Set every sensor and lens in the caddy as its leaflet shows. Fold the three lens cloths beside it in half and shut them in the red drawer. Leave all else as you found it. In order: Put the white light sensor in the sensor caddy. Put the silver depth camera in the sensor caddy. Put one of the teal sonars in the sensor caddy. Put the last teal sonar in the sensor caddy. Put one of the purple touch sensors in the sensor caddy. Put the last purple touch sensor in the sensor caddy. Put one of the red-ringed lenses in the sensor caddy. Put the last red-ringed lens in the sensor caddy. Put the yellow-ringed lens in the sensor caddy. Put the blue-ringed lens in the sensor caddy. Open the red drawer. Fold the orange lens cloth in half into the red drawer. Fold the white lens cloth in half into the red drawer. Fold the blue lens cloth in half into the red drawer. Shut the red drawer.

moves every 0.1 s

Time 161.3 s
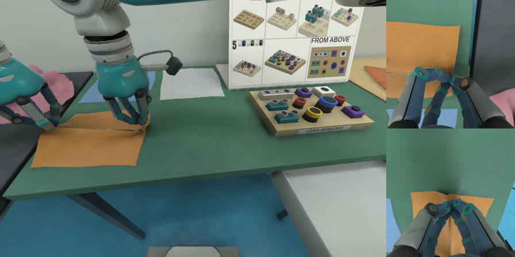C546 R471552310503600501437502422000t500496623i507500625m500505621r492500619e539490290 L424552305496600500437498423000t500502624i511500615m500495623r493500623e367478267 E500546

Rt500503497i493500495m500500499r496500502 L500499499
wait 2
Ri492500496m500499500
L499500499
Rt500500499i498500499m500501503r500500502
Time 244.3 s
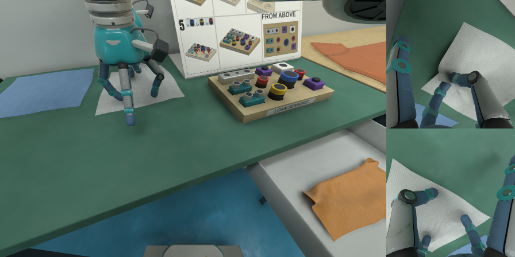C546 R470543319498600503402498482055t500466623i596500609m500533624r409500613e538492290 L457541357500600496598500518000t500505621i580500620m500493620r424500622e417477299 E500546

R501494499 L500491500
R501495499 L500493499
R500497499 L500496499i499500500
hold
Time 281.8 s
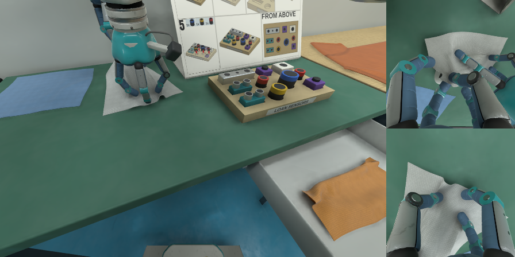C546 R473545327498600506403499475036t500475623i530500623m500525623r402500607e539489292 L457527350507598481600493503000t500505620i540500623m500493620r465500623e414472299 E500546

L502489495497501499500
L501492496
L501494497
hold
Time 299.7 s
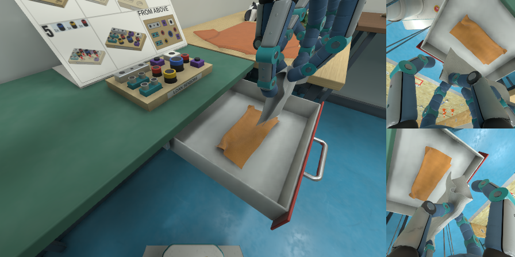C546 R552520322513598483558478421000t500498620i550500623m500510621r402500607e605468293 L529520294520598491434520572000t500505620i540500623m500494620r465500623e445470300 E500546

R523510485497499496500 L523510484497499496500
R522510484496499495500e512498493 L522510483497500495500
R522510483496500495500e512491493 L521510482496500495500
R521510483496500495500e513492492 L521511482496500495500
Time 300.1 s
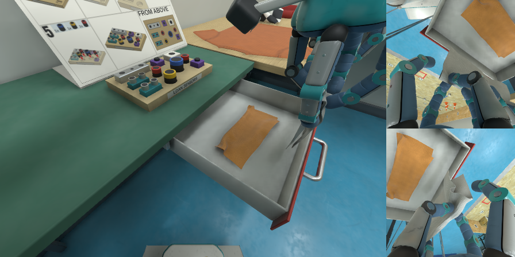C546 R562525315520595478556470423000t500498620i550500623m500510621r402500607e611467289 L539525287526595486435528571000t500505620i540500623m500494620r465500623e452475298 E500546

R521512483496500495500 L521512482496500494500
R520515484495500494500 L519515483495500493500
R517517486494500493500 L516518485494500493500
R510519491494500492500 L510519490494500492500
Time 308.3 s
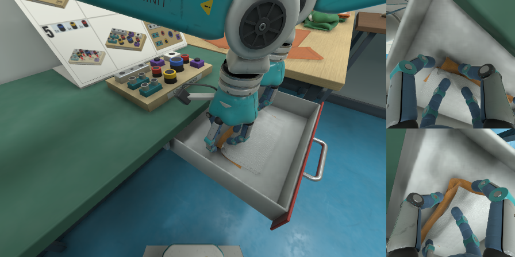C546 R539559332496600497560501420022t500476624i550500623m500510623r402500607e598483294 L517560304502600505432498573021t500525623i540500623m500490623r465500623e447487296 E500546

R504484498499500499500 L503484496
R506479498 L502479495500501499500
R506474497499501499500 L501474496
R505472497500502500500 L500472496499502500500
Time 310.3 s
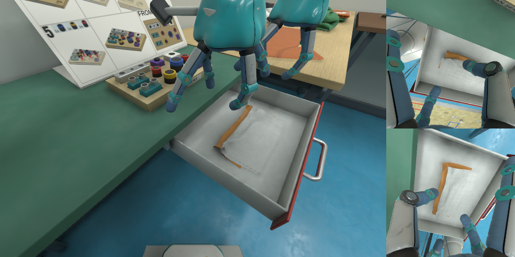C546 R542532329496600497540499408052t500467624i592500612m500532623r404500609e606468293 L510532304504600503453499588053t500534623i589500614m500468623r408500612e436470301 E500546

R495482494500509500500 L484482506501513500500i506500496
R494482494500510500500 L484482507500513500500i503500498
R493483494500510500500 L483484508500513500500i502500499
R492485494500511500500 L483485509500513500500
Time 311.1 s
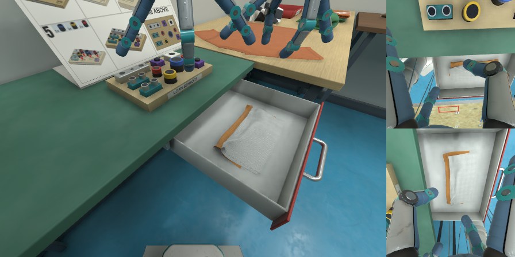C546 R536519325495600499507499400056t500466624i596500609m500535623r404500609e604461294 L495519313505600502492499600056t500534623i596500609m500465623r404500609e422463301 E500546

R490487494500511500500 L484488512500513500500
R489488494500511500500 L484488512500512501500
R489489494500512500500 L485488512500513501500
R488489495500512499500 L485489513500513501500
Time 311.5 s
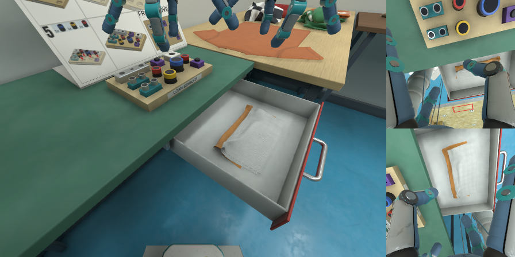C546 R532514323495600500492499400056t500466624i596500609m500535623r404500609e601458295 L489515317504600500509499600056t500534623i596500609m500465623r404500609e416460300 E500546

R487490495500512499500 L485490513501513501500
R486491495500512499500e489491504 L486491513501513500500
R487491495500512500500 L487492514500512501500
R487493495500511500500 L487493513500512501500
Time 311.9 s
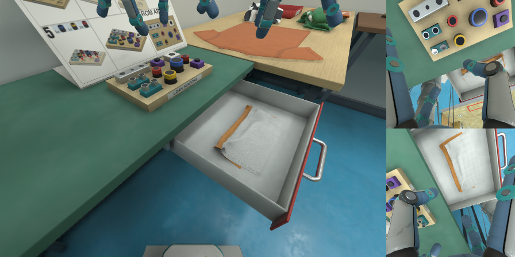C546 R525511321496600501472499404056t500466624i596500609m500535623r404500609e596455297 L482511324503600500531499595056t500534623i596500609m500465623r404500609e413459300 E500546

R487494496500510499500 L489494512500511501500
R490495497500508499500 L491495509500508501500
R493497498500506500500 L494496506501505500500
R497498498500503500500 L498498502501503500500
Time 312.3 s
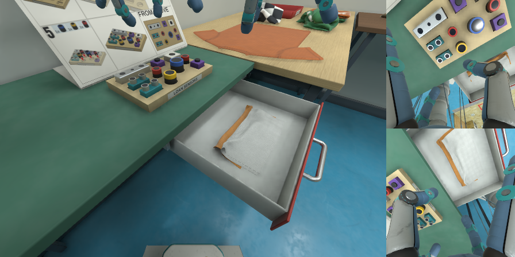C546 R521509320497600501461500408056t500466624i596500609m500535623r404500609e592455298 L478510328502600499542500591056t500534623i596500609m500465623r404500609e411458299 E500546

hold
L500499499
hold
hold
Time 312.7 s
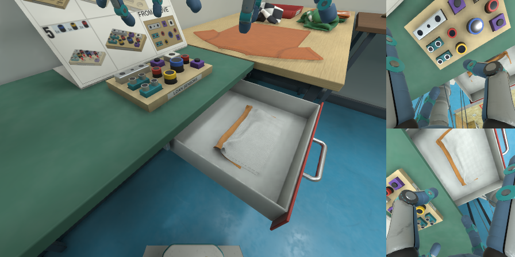C546 R521509319497600501459500409056t500466624i596500609m500535623r404500609e592454298 L478510329502600500544499590056t500534623i596500609m500465623r404500609e411458299 E500546

B500500504
B500500512
B500500523
L499498498 B500501532
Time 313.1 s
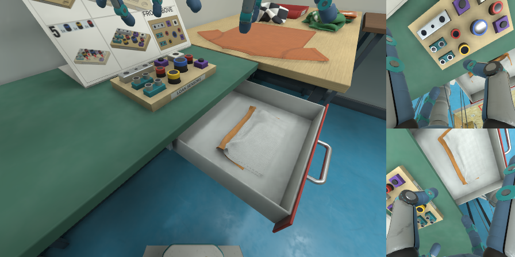C546 R521509319497600501459500409056t500466624i596500609m500535623r404500609e591454299 L478510329502600500544499590056t500534623i596500609m500465623r404500609e410458298 E500546

B500502539
R499499500 B500503546
B500505553
L499499500 B500507559
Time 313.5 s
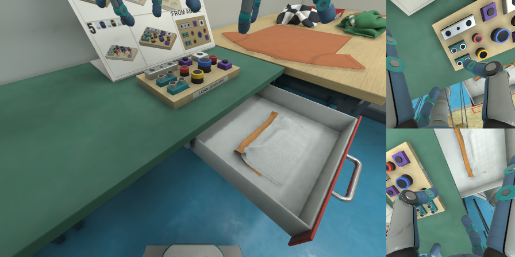C546 R520509320497600501460500409056t500466624i596500609m500535623r404500609e590455301 L478510329502600500544499590056t500534623i596500609m500465623r404500609e409458297 E500546

B500509564
B500511568
R499499500 B500514572
L499499500 B500516574
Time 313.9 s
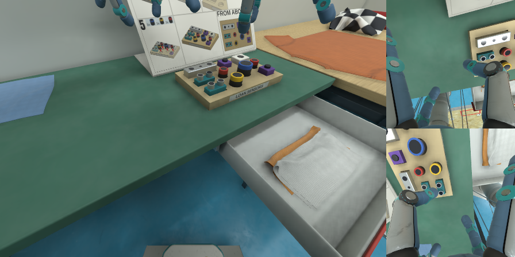C546 R520509320497600501460500409056t500466624i596500609m500535623r404500609e591455299 L478510329502600500544499590056t500534623i596500609m500465623r404500609e411458299 E500546

B500519574
B499522573
B499525572
B499528574
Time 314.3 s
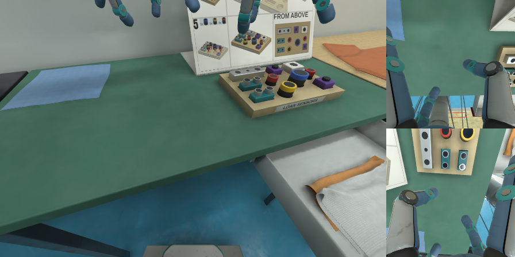C546 R520509320497600501459500409056t500466624i596500609m500535623r404500609e589455302 L477510329503600500544499590056t500534623i596500609m500465623r404500609e408458296 E500546

B499531570
R499499501 B498535562
B498538556
B498541551
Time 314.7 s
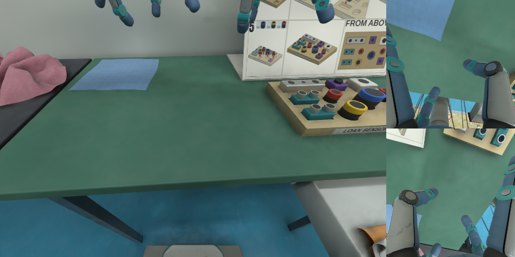C546 R520509320497600501459500409056t500466624i596500609m500535623r404500609e591455299 L477509329502600500544499590056t500534623i596500609m500465623r404500609e410458299 E500546

B498544543
B497546534
B497548531
R501498497 B497549538
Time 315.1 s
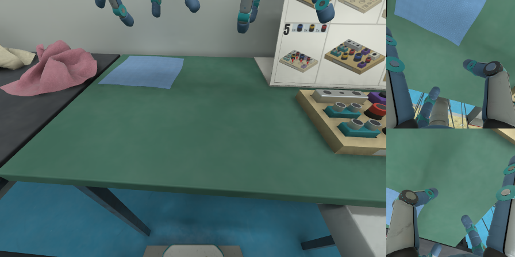C546 R520509320497600501459499409056t500466624i596500609m500535623r404500609e590454299 L477510329503600499544499590056t500534623i596500609m500465623r404500609e410458297 E500546

B499550540
B500552532
B502553515
hold
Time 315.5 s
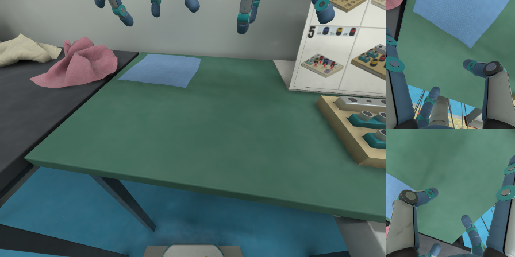C546 R520509320497600501460500409056t500466624i596500609m500535623r404500609e592455298 L477510329503600500544499590056t500534623i596500609m500465623r404500609e411458299 E500546

hold
R500498499
L500499500
hold
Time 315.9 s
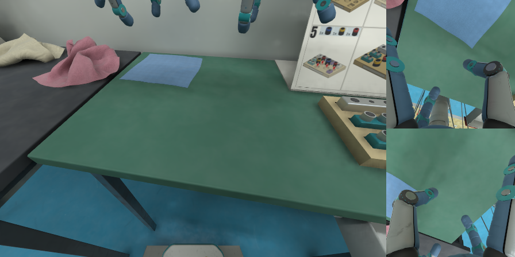C546 R520509320497600501459500409056t500466624i596500609m500535623r404500609e592454298 L477510329502600500544499590056t500534623i596500609m500465623r404500609e410458299 E500546

hold
hold
hold
B502500501
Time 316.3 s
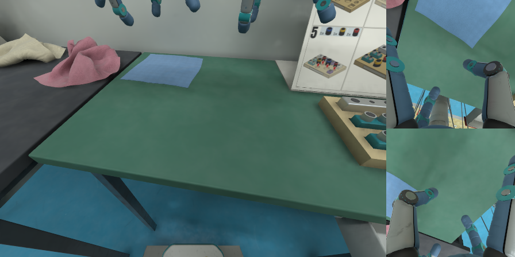C546 R520509320497600501459500409056t500466624i596500609m500535623r404500609e592454298 L477509329502600500544499590056t500534623i596500609m500465623r404500609e411458299 E500546

B510500505
B523500508
B528501503
B517499491
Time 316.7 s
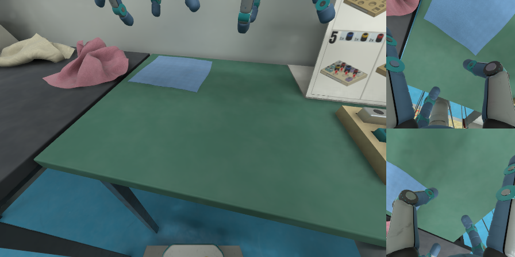C546 R520509320497600501460500409056t500466624i596500609m500535623r404500609e592454297 L477510329503600499544499590056t500534623i596500609m500465623r404500609e411458298 E500546

hold
hold
hold
hold
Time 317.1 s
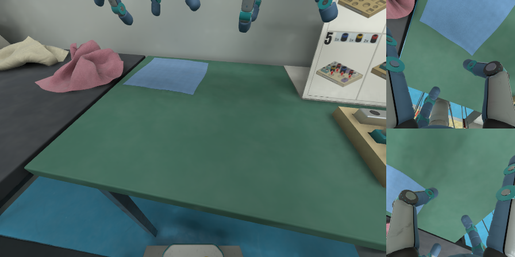C546 R520508319497600502460501409056t500466624i596500609m500535623r404500609e592454300 L478509328503600501544498590056t500534623i596500609m500465623r404500609e411458300 E500546

hold
hold
hold
hold
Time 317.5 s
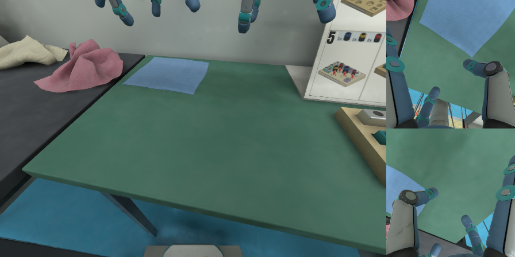C546 R520509320497600501460500409056t500466624i596500609m500535623r404500609e592455299 L478509329502600500544499590056t500534623i596500609m500465623r404500609e411458299 E500546

hold
R500501499e501507500 L500501499 B500500500
R499506497e500525502 L500506497e500510501
R500514499e499541503 L500514499e500519502
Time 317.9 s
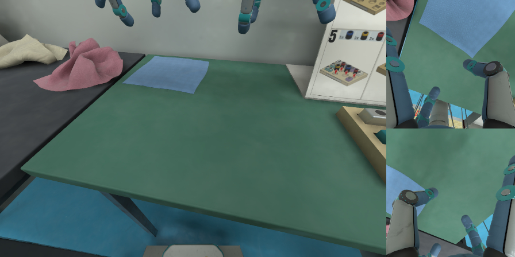C546 R520509319497600501460500409056t500466624i596500609m500535623r404500609e592458299 L478510329502600500544499590056t500534623i596500609m500465623r404500609e411459299 E500546

R501520501e500545503 L501520501e500523502
R500519500e499543503 L501520500e500524503
R500512498e498535502 L500512498e499520502
Re498522501
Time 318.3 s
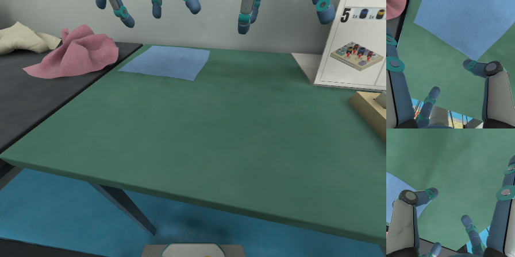C546 R521509319497600501459499409056t500466624i596500609m500535623r404500609e591467300 L478510328502600499544500590056t500534623i596500609m500465623r404500609e410460300 E500546

hold
hold
hold
hold
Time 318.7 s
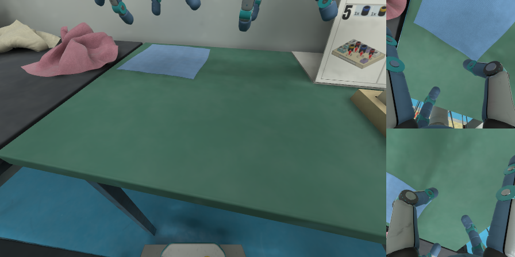C546 R521509319497600501460499409056t500466624i596500609m500535623r404500609e591469300 L478509328502600500544499590056t500534623i596500609m500465623r404500609e410460300 E500546

R498500502 L500500503
R497500506 L498499506
R494500511 L497500511500501500500
R492500514 L495500515
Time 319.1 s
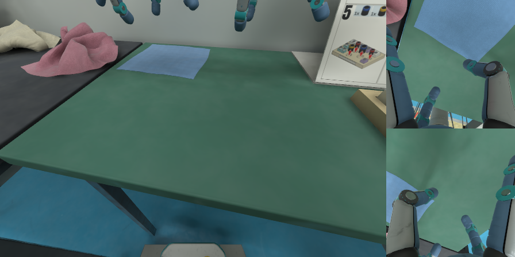C546 R520509321497600501459499409056t500466624i596500609m500535623r404500609e589469300 L477509330502600499544499590056t500534623i596500609m500465623r404500609e411460300 E500546

R490502518501499500500 L494502519500501500500
R489503521 L493503521500501500500
R488505521 L493505522500501500500
R488506521 L492507522
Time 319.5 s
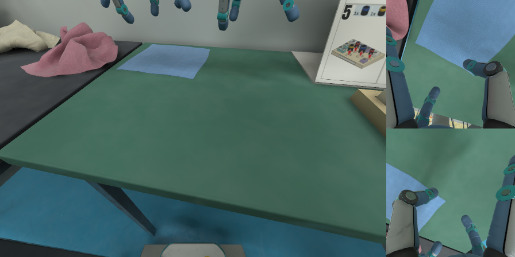C546 R514511331497600501460500408056t500466624i596500609m500535623r404500609e582469302 L474511341502600499546500589056t500534623i596500609m500465623r404500609e413461301 E500546

R488508521500499500500 L492508521501501500500
R488509521 L491509522
R489510520 L491510521500501500500
R489510519501501500500 L491511520500501500500
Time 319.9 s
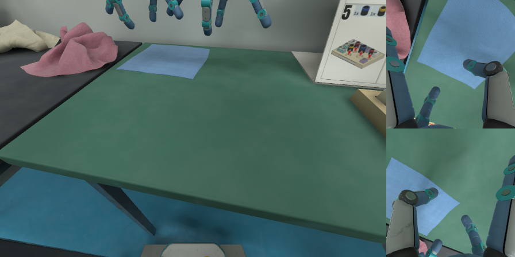C546 R509516340497600500461499408056t500466624i596500609m500535623r404500609e573470303 L470516350503600499547500588056t500534623i596500609m500465623r404500609e416463301 E500546

R490512518 L491512519
R490513517 L491514518501501500500
R491515516 L492516517
R492517514 L492517514
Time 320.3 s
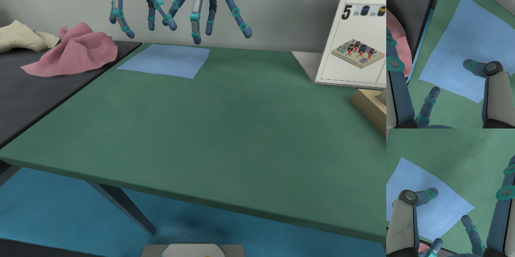C546 R506521347497600501460499408056t500466624i596500609m500535623r404500609e563472302 L467521358503600499548499588056t500534623i596500609m500465623r404500609e420466302 E500546

R493516511501501500500 L493516512
R494514509 L495514509500501500500
R496510506 L496509506
R498506504 L498506503
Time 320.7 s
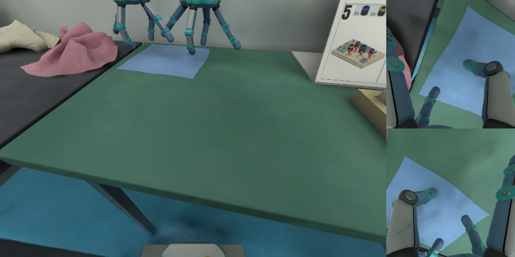C546 R503529352497600501459500409056t500466624i596500609m500535623r404500609e556474301 L464529363503600499549500587056t500534623i596500609m500465623r404500609e424470302 E500546

R499502501 L499502501
hold
hold
L500498499
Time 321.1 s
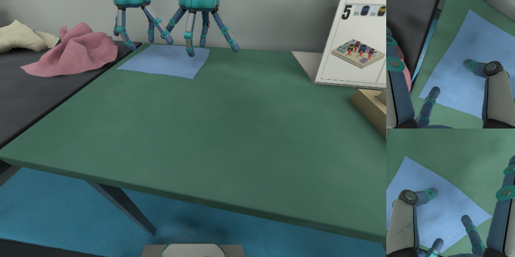C546 R502530353497600501460500409056t500466624i596500609m500535623r404500609e555474301 L463530363503600499549499587056t500534623i596500609m500465623r404500609e425470302 E500546

hold
hold
hold
L500498500
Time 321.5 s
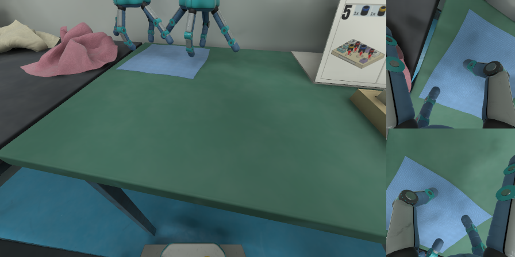C546 R502530353497600501459500409056t500466624i596500609m500535623r404500609e555474301 L463530363503600499549499587056t500534623i596500609m500465623r404500609e424470302 E500546

hold
hold
hold
R500499499
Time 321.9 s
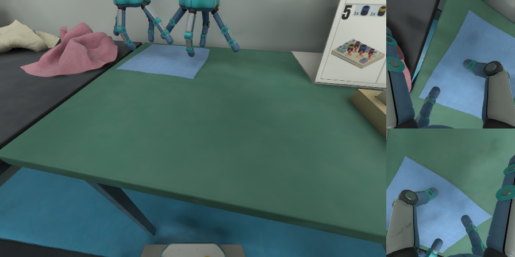C546 R502530353497600501459500409056t500466624i596500609m500535623r404500609e555474301 L463530364503600499549499587056t500534623i596500609m500465623r404500609e425470302 E500546

R499500500 L500500499
R499503499 L500502498
R500504499 L500504498500499501500
R500505499499500499500 L500505499
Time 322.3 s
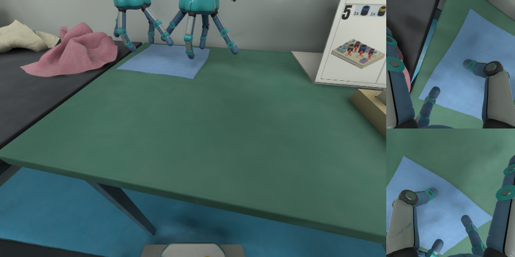C546 R502531353497600501459500409056t500466624i596500609m500535623r404500609e555475301 L463531363502600499548500588056t500534623i596500609m500465623r404500609e425471302 E500546

R499506499 L500506499
R499506499 L499506499
R500506499 L500506499
R500505499 L500505499
